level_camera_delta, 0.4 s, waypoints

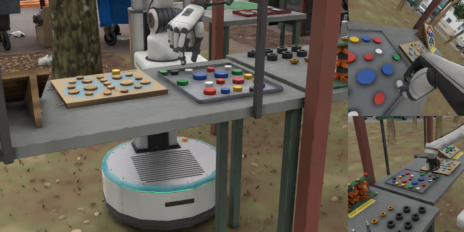R 48 423 1728, -1 100 0, -67 -1 -74, 20, tips 21 37 177, 22 96 178, 9 61 105, -14 57 94, -30 56 84. Camera 483, -1 35 94, 100 1 0

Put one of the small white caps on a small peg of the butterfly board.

R503528499500500499499t500501500i500499500m500500500r500500499l500500500
